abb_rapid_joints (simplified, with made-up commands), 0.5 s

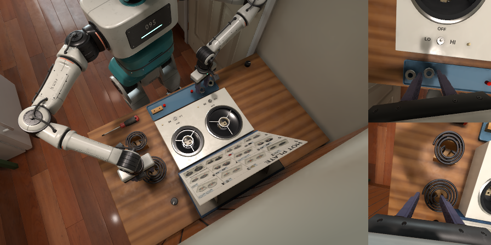R joints 95 60 -109 91 -88 76 42, 482 -369 869, 0 0 -100, 19 98 0, 66. L joints 89 37 -114 127 74 -71 -86, 318 134 817, 0 0 -100, 3 -100 0, 48. Torso joints 366. Base. Camera 713 -324 1809, -29 24 -93, 67 75 -1
T_ROB_R: MoveAbsJ [95.3,59.8,-108.8,91.3,-87.8,75.9,41.5], v10, fine, tool0;
T_ROB_R: g_MoveTo 65.6;
T_ROB_L: MoveAbsJ [89.4,37.5,-114.2,126.5,74.3,-70.9,-86.4], v10, fine, tool0;
T_ROB_L: g_MoveTo 48.4;
Set_torso [366.3];
Set_base [0.0,0.0,0.0];

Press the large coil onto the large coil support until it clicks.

T_ROB_R: MoveAbsJ [92.9,59.0,-109.2,90.1,-88.7,73.5,40.0], v50, fine, tool0;
